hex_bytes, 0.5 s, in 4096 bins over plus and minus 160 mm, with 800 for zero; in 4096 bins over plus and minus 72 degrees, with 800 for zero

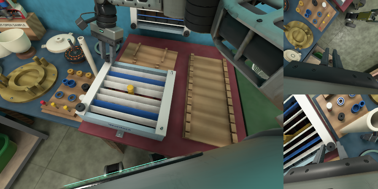R -136 347 397, -15 96 -22, -83 0 55, 37. L -409 161 143, 0 100 0, 23 0 -97, 13. Base. Head -13 57. Camera 438, 0 84 54, 100 0 0

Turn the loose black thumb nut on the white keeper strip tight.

81D7FA8087FD68B801FFF800800800800800800E26800800800800800
